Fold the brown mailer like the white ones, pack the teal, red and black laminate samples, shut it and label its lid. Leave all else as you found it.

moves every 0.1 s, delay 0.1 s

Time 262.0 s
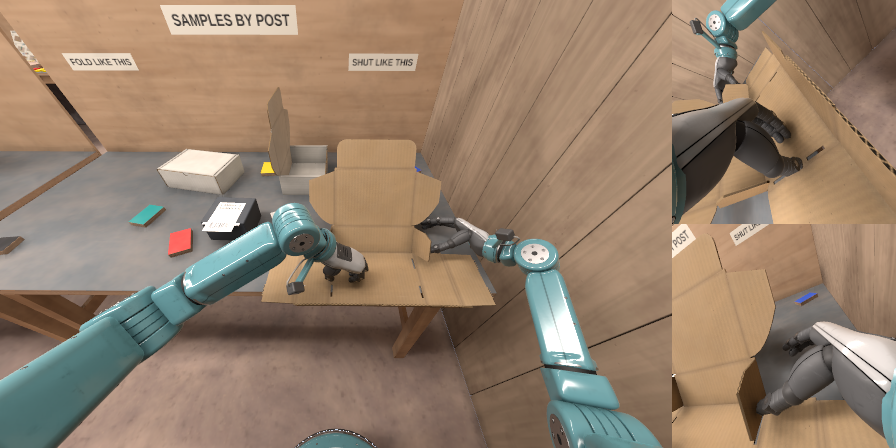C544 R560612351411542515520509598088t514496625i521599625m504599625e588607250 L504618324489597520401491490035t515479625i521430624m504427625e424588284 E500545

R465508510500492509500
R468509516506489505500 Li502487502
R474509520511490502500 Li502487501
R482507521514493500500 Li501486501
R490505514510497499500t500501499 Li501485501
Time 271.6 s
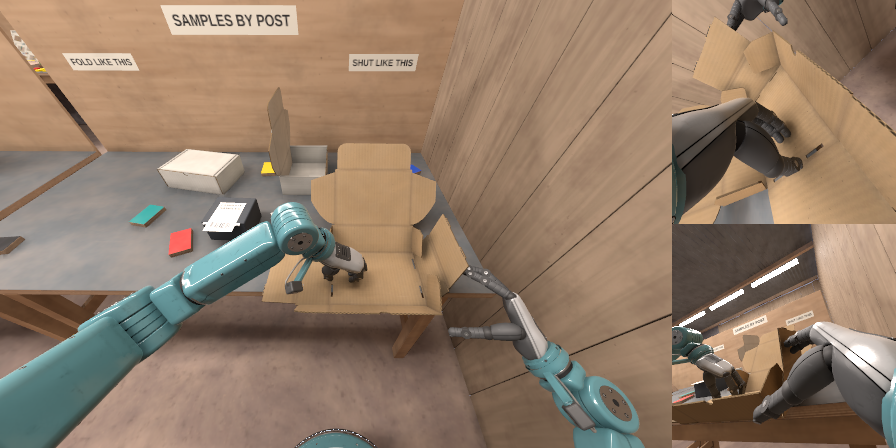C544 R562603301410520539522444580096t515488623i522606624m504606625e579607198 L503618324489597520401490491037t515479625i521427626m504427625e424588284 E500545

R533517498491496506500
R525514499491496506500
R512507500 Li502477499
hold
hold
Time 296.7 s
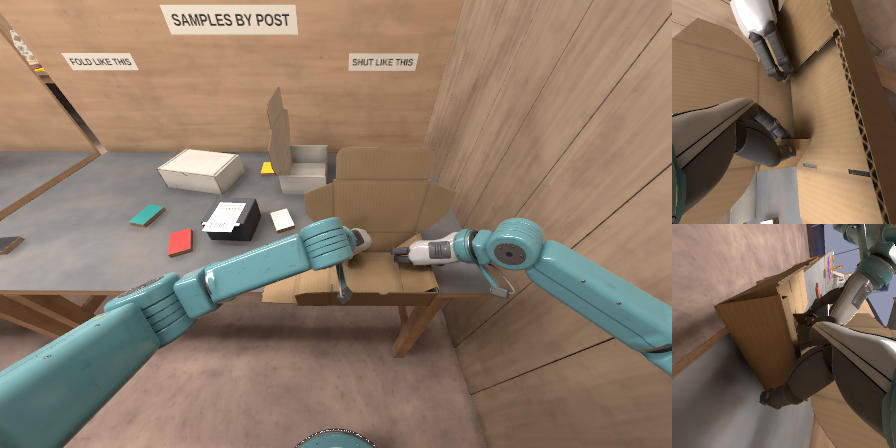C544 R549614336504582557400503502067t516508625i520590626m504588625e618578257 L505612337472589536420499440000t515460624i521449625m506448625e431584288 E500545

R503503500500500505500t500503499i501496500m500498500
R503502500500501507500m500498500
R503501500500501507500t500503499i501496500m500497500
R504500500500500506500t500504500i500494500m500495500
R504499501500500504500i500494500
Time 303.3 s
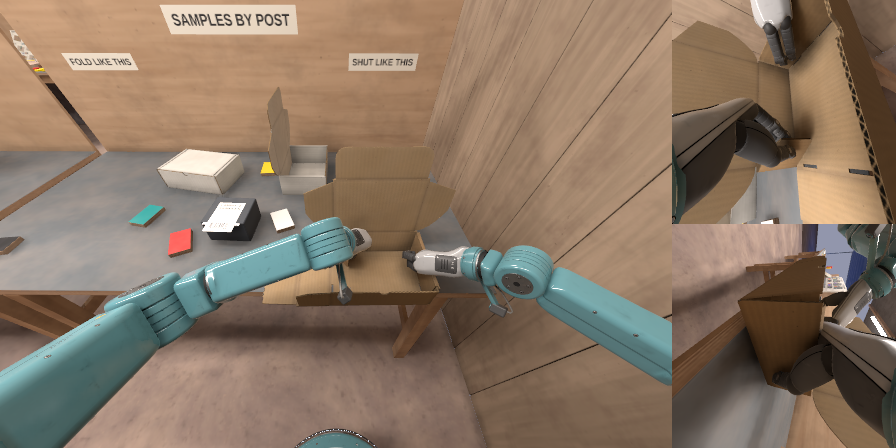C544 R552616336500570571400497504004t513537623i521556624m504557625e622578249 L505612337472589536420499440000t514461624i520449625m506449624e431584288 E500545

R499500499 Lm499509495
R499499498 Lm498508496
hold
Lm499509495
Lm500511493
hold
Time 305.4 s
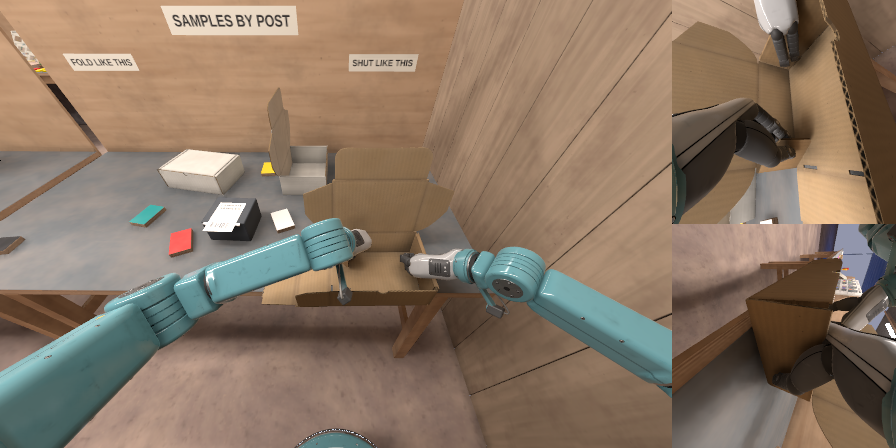C544 R551617336508567574400508503004t512536623i520555624m504555624e620580250 L506612337472589536420499440000t513461624i520449625m502449624e431584288 E500545

L500497501500501500500i499500500
L498493499501508500500i499500499
L495489496502514500500
L492485494501515500500t500504499i500493499m500494500
L490483493499512499500t500502499m500495500e478488503
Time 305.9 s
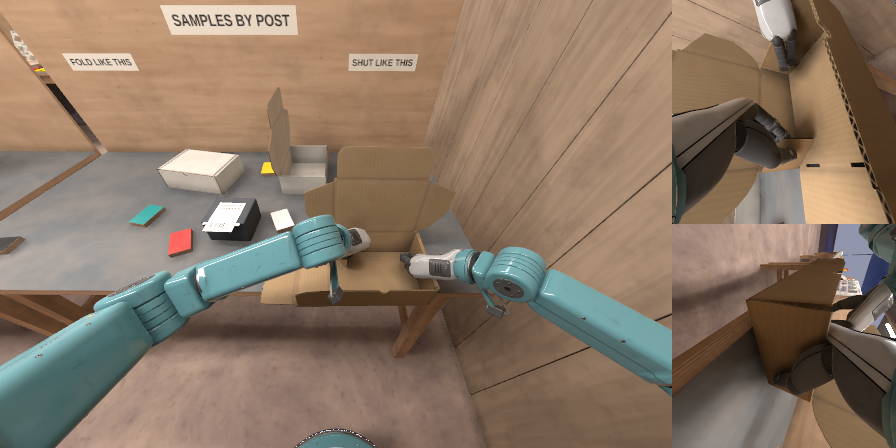C544 R551617335507567574400508502003t511537623i516555623m503555624e621580250 L504609336476588540414499449001t514464625i520447625m503448624e427583288 E500545

L490482495495506497500t501508500i501489500m500490501
L489484497491501495500t501503500i501496501m500495501
L488485498487498494500t501507501i501493501m501492501
L487486498484497493500t501503500i501497500m501496500
L487487498483497492500t501508500i500492500m501492500
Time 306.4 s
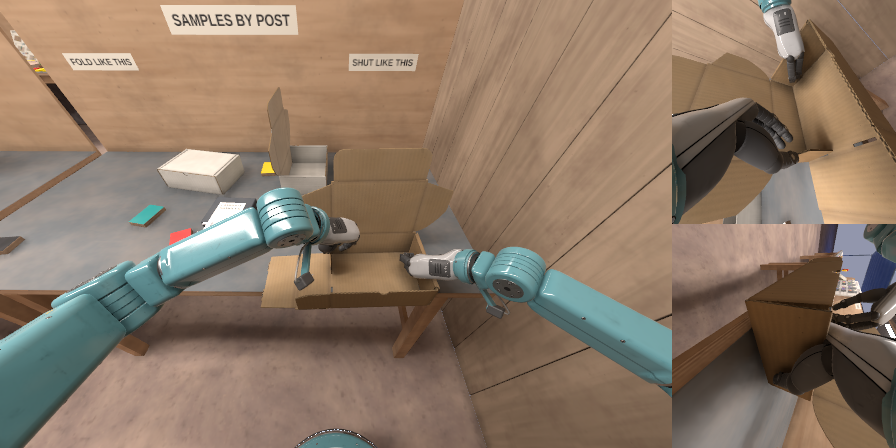C544 R551617335507567574400508502003t511537623i517555623m503555624e621580250 L499600332486594532409501458017t514470624i521438625m503438625e418578289 E500545

L487489497483497492500t500502500i500498500m500498500
L484494497483496492500t500506500i500494500m500494500
L483498496483496491500t500503500i500498500m500497500
L482500494484495491500t500508500i500492500m500492500
L482501492485493491500t500503500i500498500m500498500
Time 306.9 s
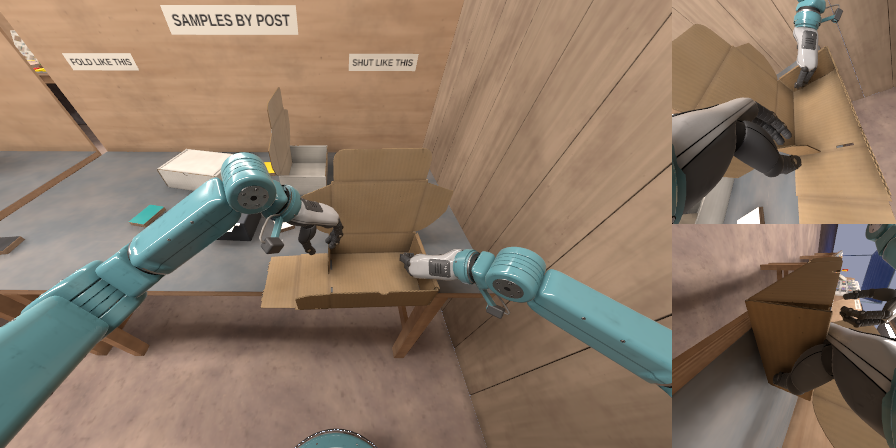C544 R551617335507567574400508502003t511537623i517555623m503555624e621580250 L491596329500600501412501452031t515477624i521430625m504430625e412577287 E500545

L481502490485492490500t500507500i500493500m500494500
L481503489486492490500t500502500i500498500m500498500
L481503489487491490500t500508500i500493500m500492500
L482503488487491490500t500502500i500498500m500498500
L482503487487491489500t500507500i500493500m500493500
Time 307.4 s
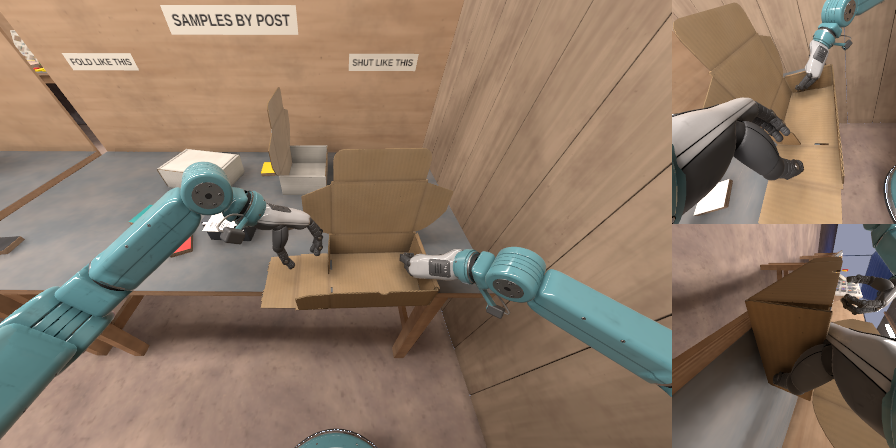C544 R551617335507567574400508502003t511537623i517555623m503555624e621580250 L482596322520595476421502439045t515483624i521424625m504424625e402581278 E500545

L482504486487491489500t500502500i500498500m500498500
L482504485487490489500t500507500i500493500m500493500
L483504485488490489500t500502500i500498500m500498500
L484505484488491489500t500507500i500493500m500493500
L485507482488491489500t500501500i500498500m500498500
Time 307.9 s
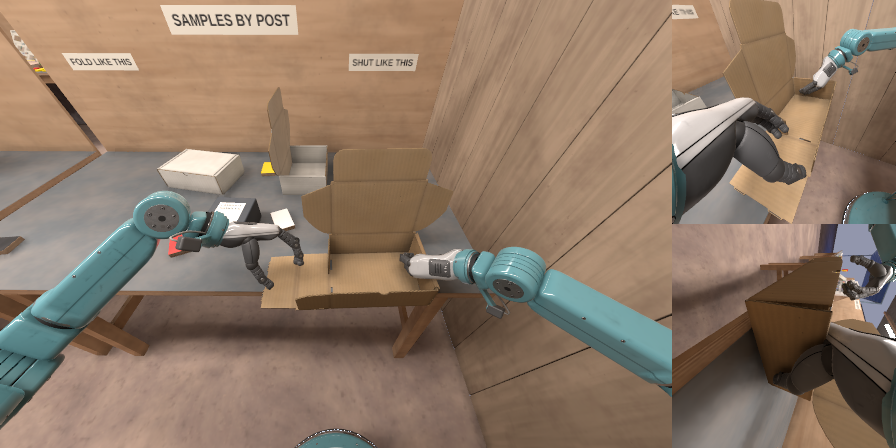C544 R551617335507567574400508502003t511537623i517555623m503555624e621580250 L473597313545581462433502426060t515491624i521416625m504416625e391585264 E500545

L487509480489490488500t501506500i500494500m500494500
L488512477490491487500t501502500i500498500m500498500
L490517474490491486500t500504500i500496500m500496500
L494522473491491486500
L501526473493489488500t500503500i500497500m500497500
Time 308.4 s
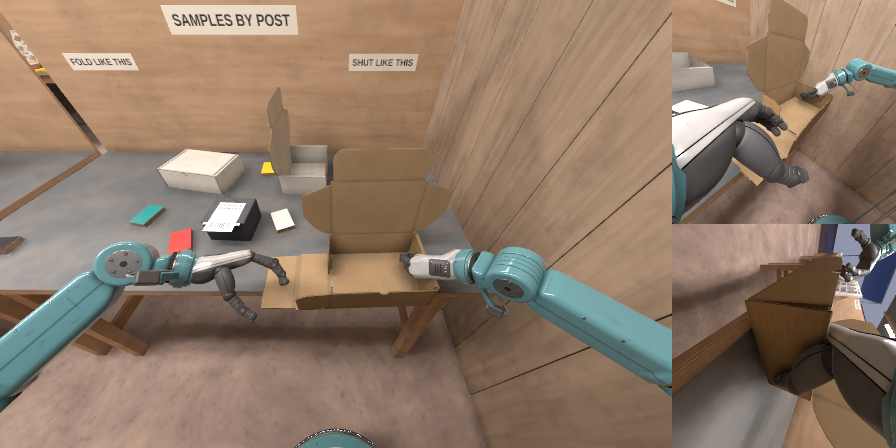C544 R551617335507567574400508502003t511537623i517555623m503555624e621580250 L466601301569559457447500415069t515495624i521411626m504411625e382587242 E500545

L509528477495487491500
L521526487497488494500m500499500
L529520499498491497500
L527511514499493499500
L519504527500495500500
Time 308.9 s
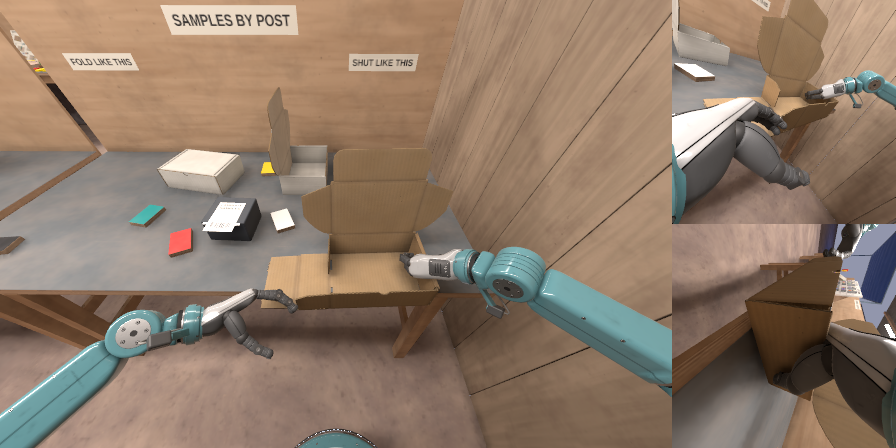C544 R551617335507567574400508502003t511537623i517555623m503555624e621580250 L474614292584544469466500406075t515498624i521408626m504408625e386593224 E500545

L516501532500497500500
L517500533500498500500
L522499529500497500500
L528499522499496501500
L534500511499494501500
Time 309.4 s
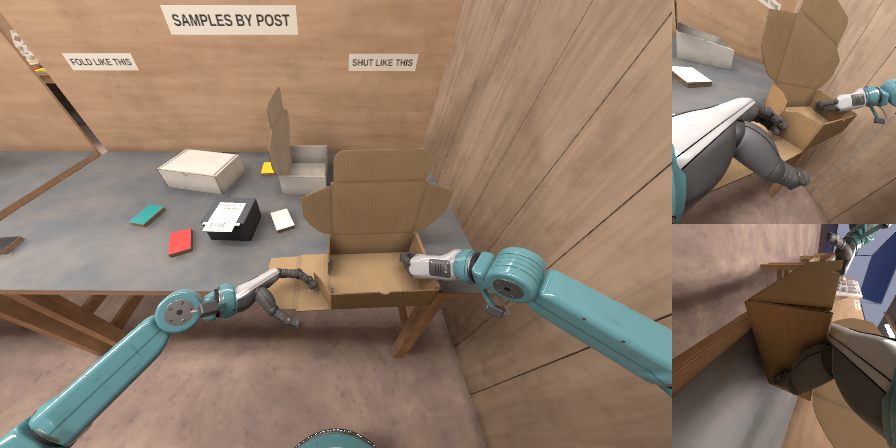C544 R551617335507567574400508502004t511537623i517555623m503555624e621580250 L484614308587543476473500404074t515498624i521410626m504408625e396601236 E500545

L537501501500493500500
L537502490501492500500
L533502482500491500500i500499500
L526502474500492500500
L519503471500494501500
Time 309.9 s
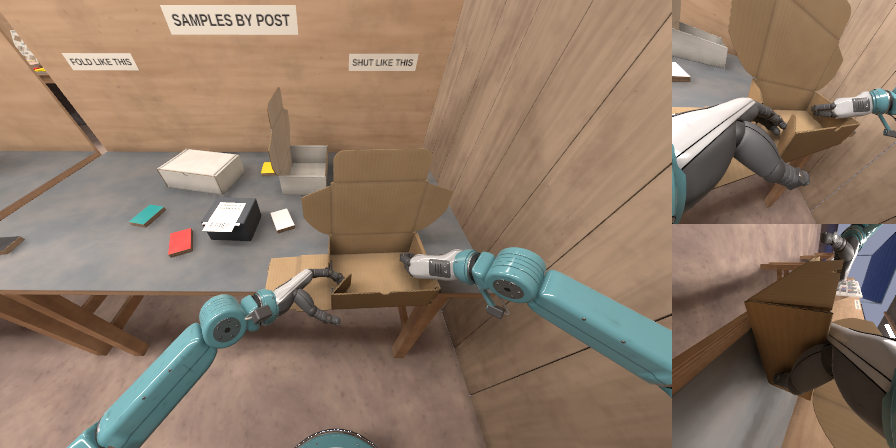C544 R551617335507567574400508502004t511537623i517555623m503555624e621580250 L502614307589543487486500401075t515498624i521408626m504408625e412610233 E500545

L511502481500496501500
hold
hold
L500501501
Li500501499
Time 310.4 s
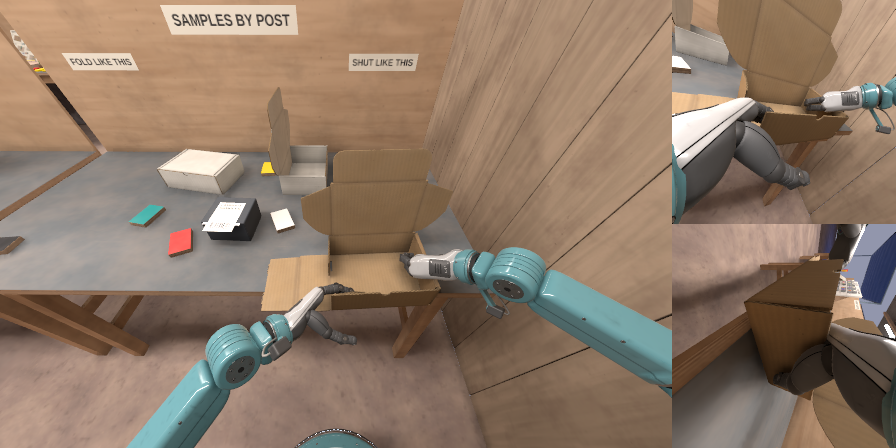C544 R551617335507567574400508502004t511537623i517555623m503556624e621580250 L508614299590544493492500400076t515498624i521407625m504408625e419612222 E500545

hold
Li500502500
L501500500
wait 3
R503514500 L494500514500499500500
R503515500 L485500525i500502500
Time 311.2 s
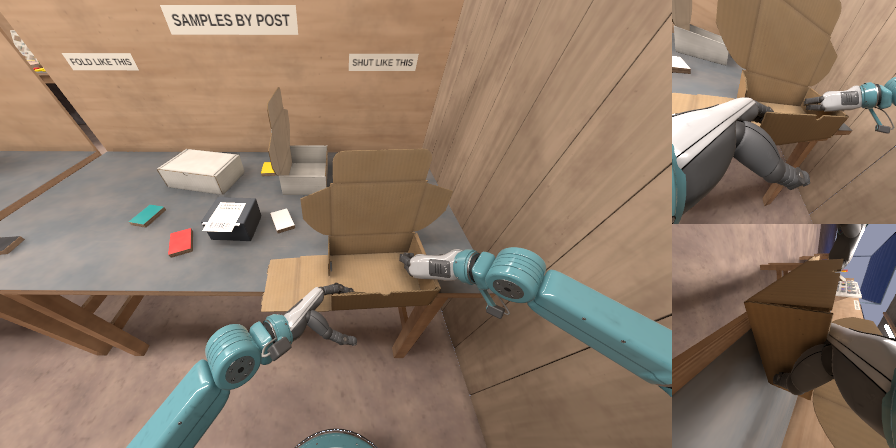C544 R551617335507567574400508502004t511537623i517555623m503556624e621580250 L508614299590544493492500400075t515498624i521408625m504408625e419612222 E500545

R503516500 L476500525500503500500
L471500518500507500500i500501500
L467500508500507500500i500499500
L465500499500505500500
L463501492500502499500
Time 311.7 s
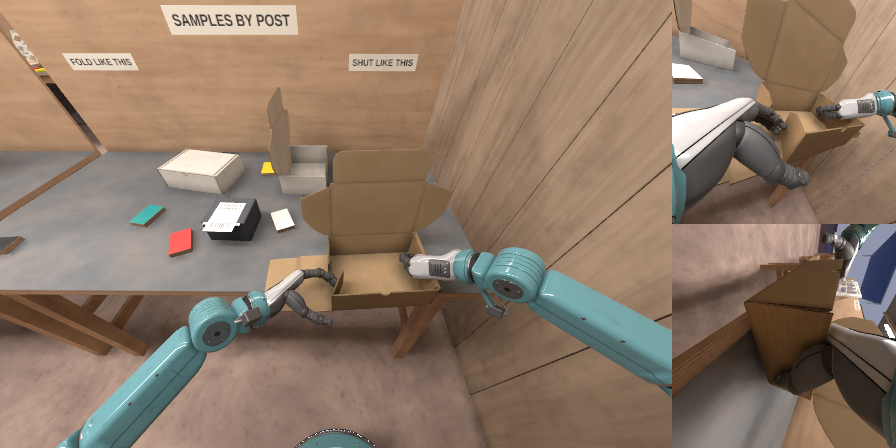C544 R551617335507567574400508502004t510537623i517555623m503556624e621580250 L495614307589544487485500401075t515498624i521409625m504408625e404606234 E500545

L462501488500498498500
L462501486501492495500
L463500485502488492500e477477459
L467501485502486491500
L473501487502486492500
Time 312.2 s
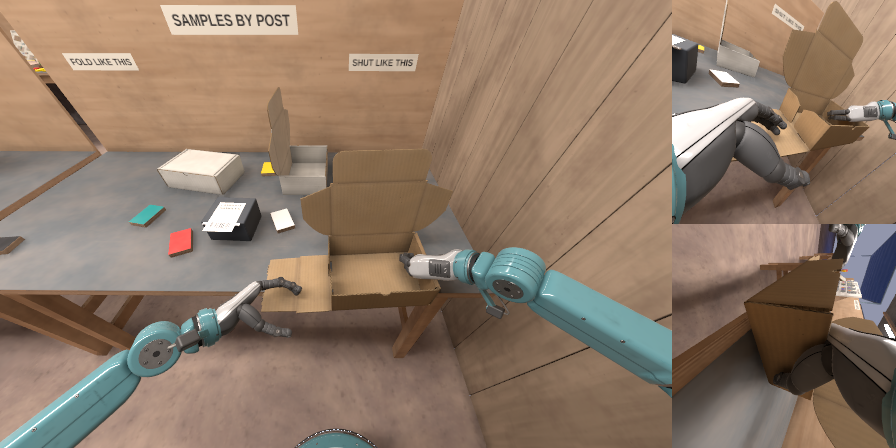C544 R551617335507567574400508502004t510537623i517555623m503556624e621580250 L474614301593538495494503400075t515498624i521408625m504408625e387593221 E500545

L484501493501491495500
hold
L500501501
hold
L501500501499500500500
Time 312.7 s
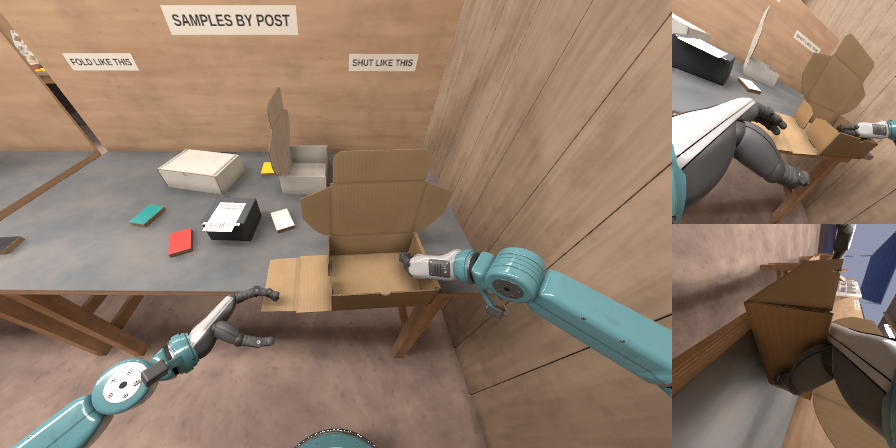C544 R551617335507567574400508502004t510537623i517555623m503556624e621580250 L467614298595530509507505400075t515498624i521408625m504408625e386590210 E500545

hold
hold
L494503501505498498500
L486505500510496495500
L482507498513495493500
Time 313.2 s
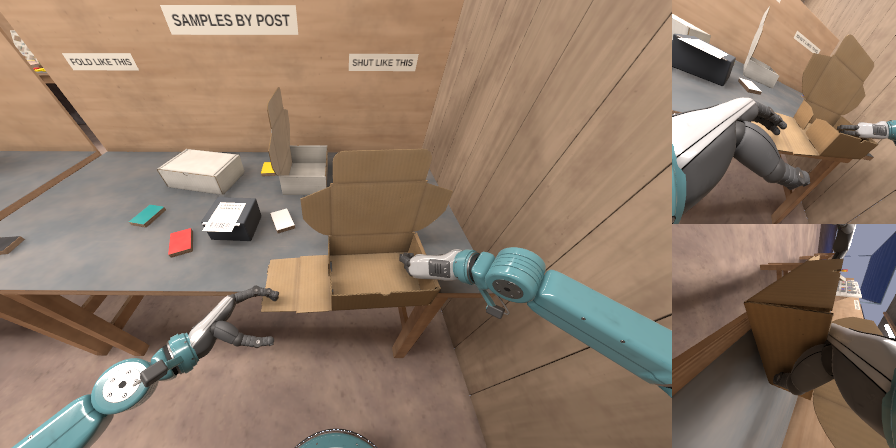C544 R551617335507567574400508502004t510537623i517555623m503556624e621580250 L466614298595529510508507401075t515498624i521408625m504408625e388591207 E500545

L480510499515495492500
L480516499515495492500
L483524499513495494500
L489531500510496496500
L497536501
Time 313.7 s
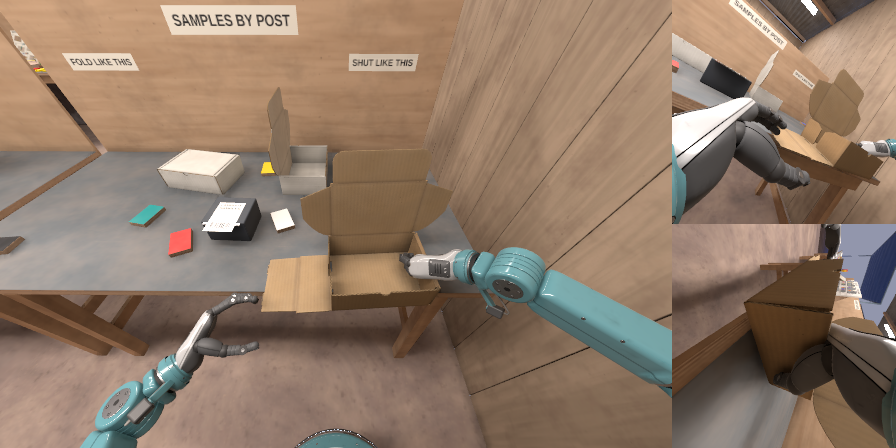C544 R551617335507567574400508502004t510537623i517555623m503556624e621580250 L455620297596512524520529407075t515498624i521408625m504408625e418605196 E500545

L507531502
L520516503e505504506
L526497503501501500500e502500499
L522480502504502500500e497498496
L516467501508503502500e494497496
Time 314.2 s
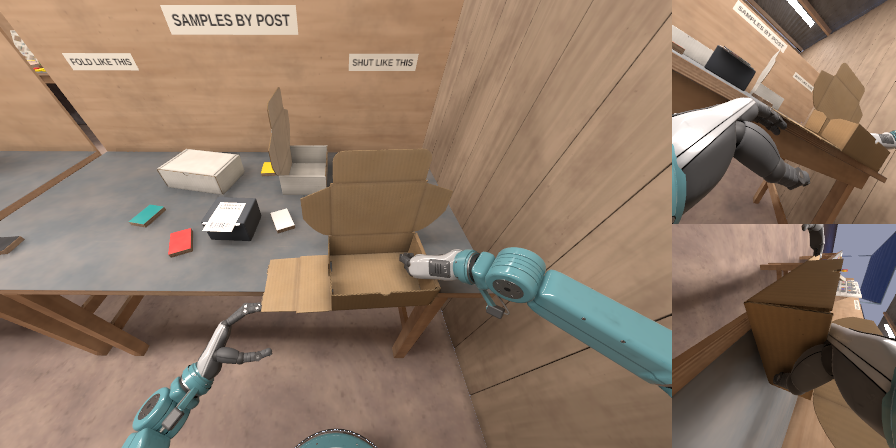C544 R551617335507567574400508502004t510537623i517555623m503556624e621580250 L461631298596508526522534409075t515498624i521408625m504408625e426609200 E500545

L511459502512504503500e492498499
L509460505514504505500
L510470509515503508500
L512478512515501510500
L513483514515500511500
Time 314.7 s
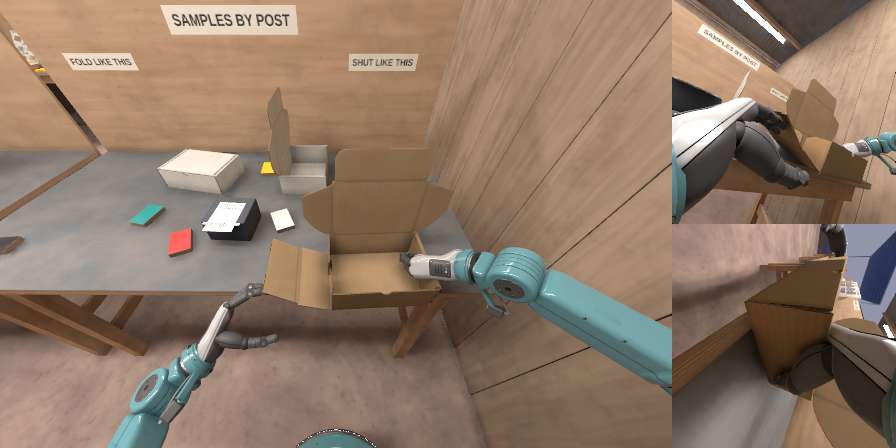C544 R551617335506567574400507502004t510537623i517555623m503556624e621579250 L467612300597511522513554417075t515498624i521409625m504408625e422609201 E500545

L514486515515500512500
L516487517516500511500e498505520
L517488519516500511500i501498500e499505523
L518490521515499511500e503506524
L520491522515499510500e506506525
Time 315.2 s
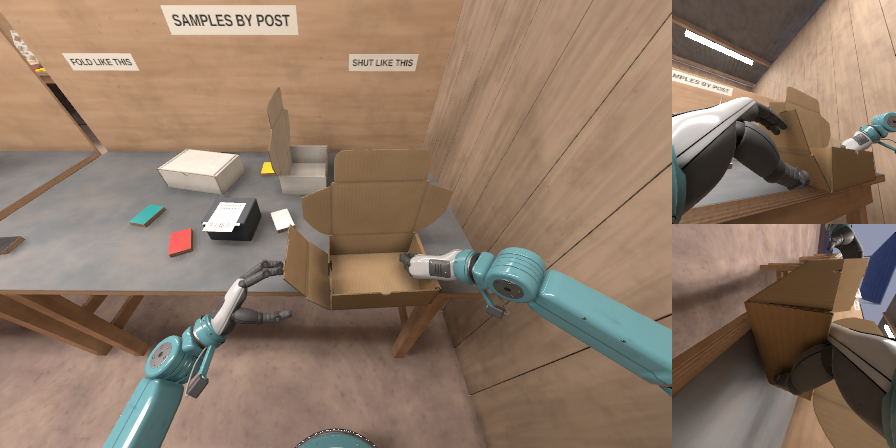C544 R551617335506567574400508502004t510537623i517555623m503556624e621580250 L475605308593524527499577437075t515498624i521409625m504408625e423612211 E500545

L520492522515499511500e505505526
L520492522514499512500e500503528
L521492522513499513500e496501529
L520493522512499515500e495500529
L519495520511499516500i500499501e494498527
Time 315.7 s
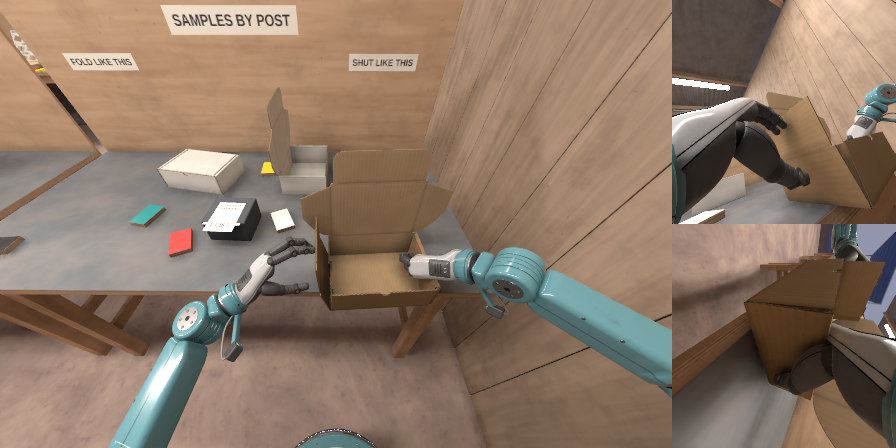C544 R551617335507567574400508502004t510537623i517555623m503556624e621580250 L485600319587534537482590460075t515498624i522408625m504408625e424614226 E500545

L517497516510499516500e493497524
L515499512509499516500
L514500510509499516500i500501500
L513501508509498517500
L512502507508498517500t500499500
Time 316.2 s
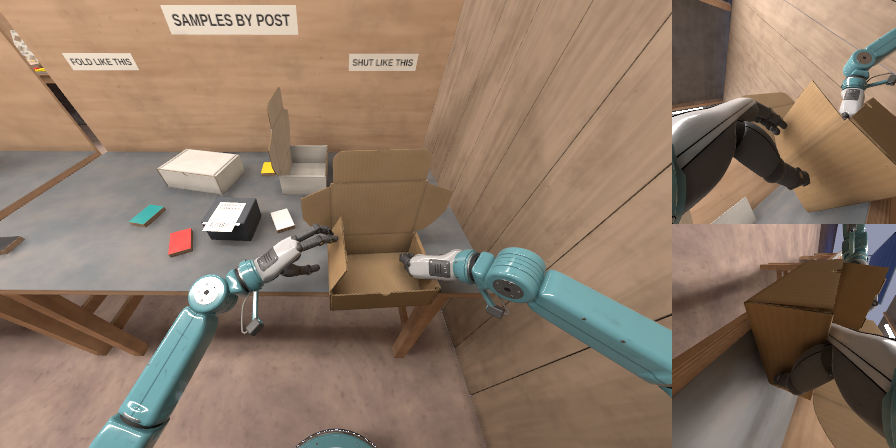C544 R551617335507567574400508502004t510537623i517555623m503556624e621580250 L493599327573550546456587476076t515498624i522407626m504408625e420612238 E500545

L511503507508499517500t500496500i500499500m500501500
L510504507507500517500t500490500i499503500m500504500
L510506507507501518500t501481500i499509501m500507500
L509506507506502518500t501477498i499515500m500509499
L508507507505502519500t501481498i500516499m500509499
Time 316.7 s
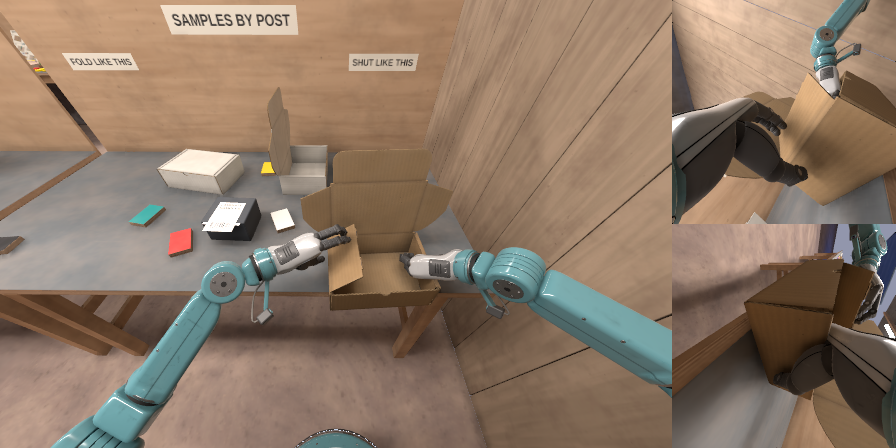C544 R551617335507567574400508502004t510537623i517555623m503556624e621580250 L498600331555562556431572488064t515490625i521409626m504411625e418609247 E500545

L507507506505502519500t499509500i501502499m500500501
L508508505504501518500t499514500m500497501e510497514
L507509505503500516500t499513500i501497499m500499500e511499511
L505509504503500515500t500504500m500501500e509499510
L503508503502499514500t500499500i501500500m500501500
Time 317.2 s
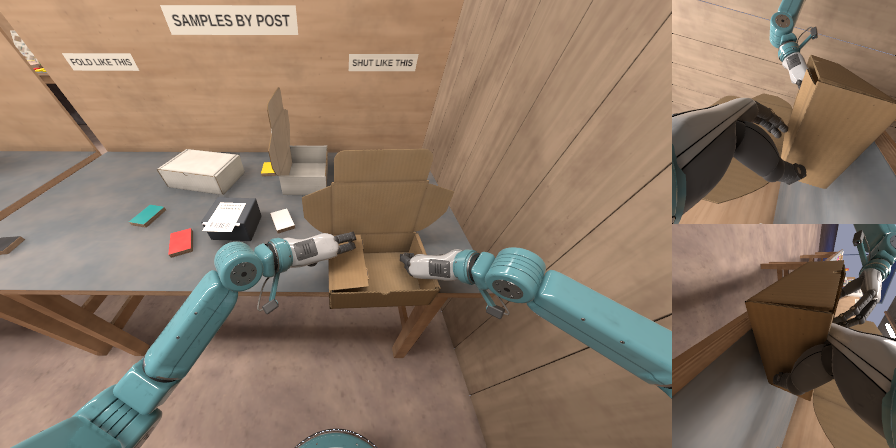C544 R551617335508567574400508503004t511537623i517555623m503555624e620580250 L500604334534572561411546495061t515492624i521416625m504415625e421608255 E500545

L502508503501498513500t501490500i500505501m500502500
L502508502500499513500t501489500i500506501
L502508502499500513500t500493500i500505500
L501508503498500513500t500495500i500505500m500503500
L500509502496500513500t500496500i500505500m500504500
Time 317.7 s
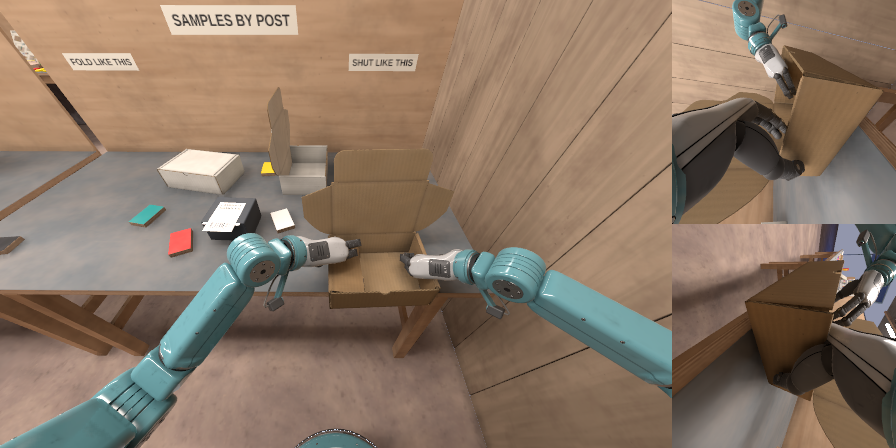C544 R551617335508567574400508503004t511537623i517555623m503555624e620580250 L500608334515576563403523495050t516483624i521419626m504418625e424606261 E500545

L499510502496500513500i500505500
L499509502497500512500t500496500i500505500m500504500
L499508502497500510500t500496499i500505499m500504499
L498508502497500508500t500496499
L498508502498500506500t500496499i500504500m500503500
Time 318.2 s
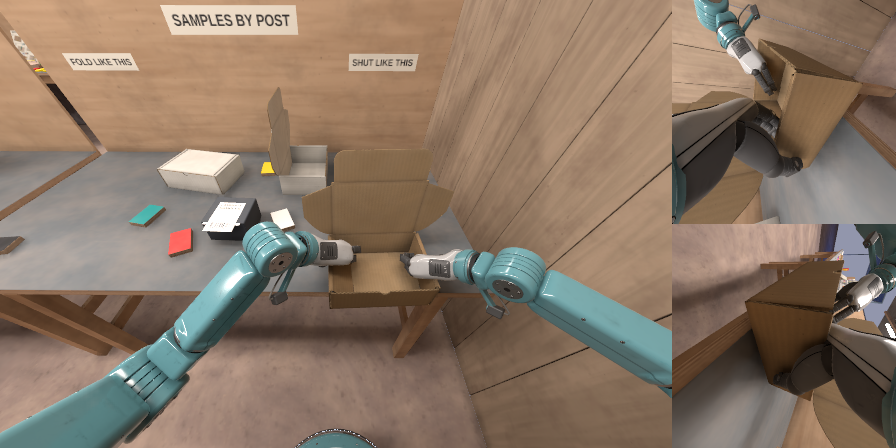C544 R551617335508567574400508503004t511537623i517555623m503555624e620580250 L499611334498581559400502494039t516478624i521425625m504423625e428603267 E500545

L498507502499500504500
L499505503t500498500i500503500m500502500
Lt500498500i500504500m500502500
L500502502500500501500t500498500m500502500
Lt500498500i500504500m500502500
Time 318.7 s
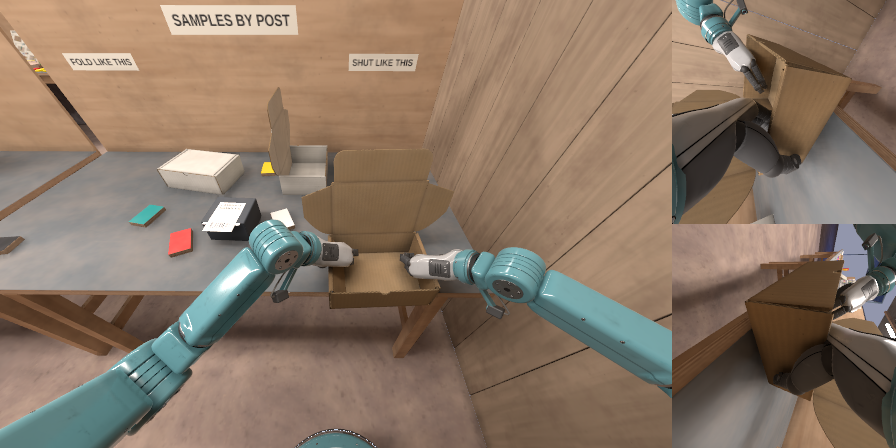C544 R551617335508567574400508503004t510537623i517555623m503555624e620580250 L498614335493582557400495494032t516474623i521428625m504427625e428602269 E500545

Lt500497500m500502500
Lt500496500i500505499m500503500
Lt500495499i500505499m500503500
Lt500494499i500507499m500503500
Lt500493499i500507499m500503500
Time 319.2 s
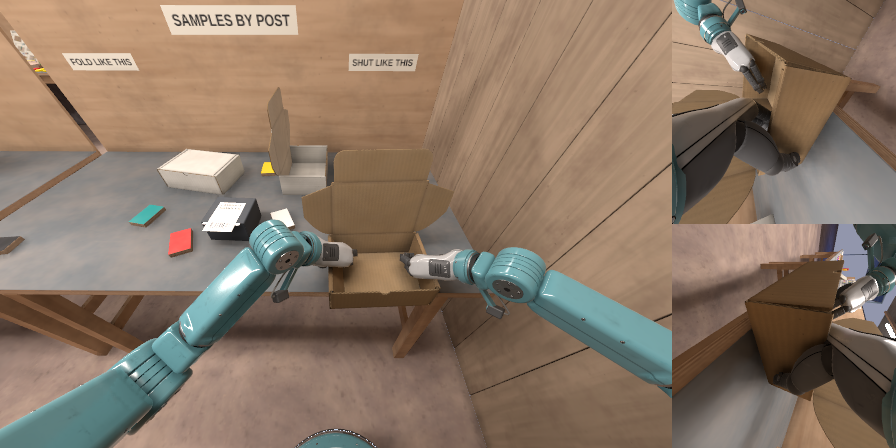C544 R551617335508567574400508503004t511537623i517555623m503555624e620580250 L498614335492582557400495494026t516471624i521430625m504431625e428602269 E500545

Li500507499
Lm500502500
L500501501500500498500t501490497i500508498m500503499
L499502501500500495500t501489497i500509498
L499502501500500494500t501487496i500511497m500504499
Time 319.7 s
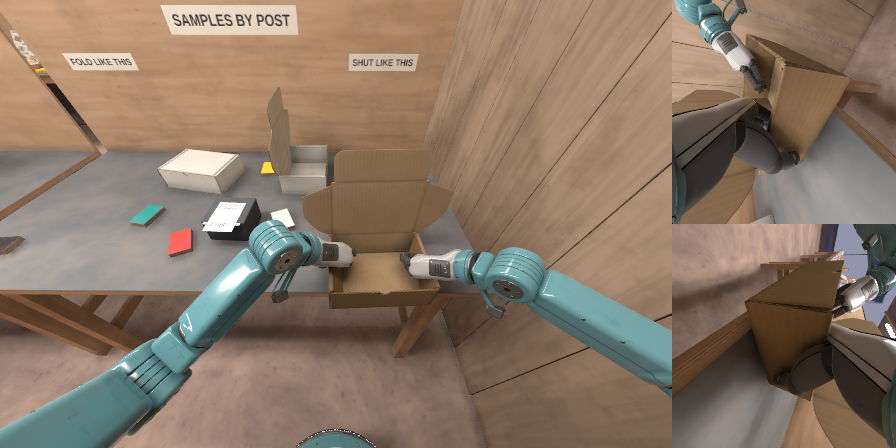C544 R551617335508567574400508503004t511537623i517555623m503555624e620580250 L498614335493582557400496494021t516470624i521432625m504434625e428602268 E500545

L499502502500500495500t501486496i499512497
L498502502500500495500i499512497m500504499
L498501501500500495500t502485495i499513497m500504499
L498501501500500496500t502484495i499514496m500505498
L498501502500500497500t503483495i499515496m500506498
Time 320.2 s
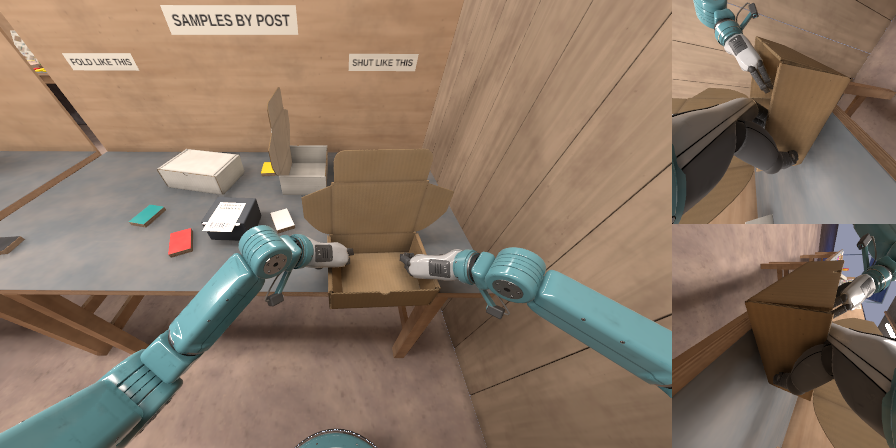C544 R551617335508567574400508503004t510537623i517555623m503555624e620580250 L497614335501582558400506494018t515467623i521433625m504435625e425604265 E500545

L498501502500500498500t503483494i499516495m500507497
L498501502500500498500t503482494i500517495m500508497
L498501502500500498500t503482493i500518494
L498501502500500498500t504481493m501509497
L498501502500500498500t504480493i498519494
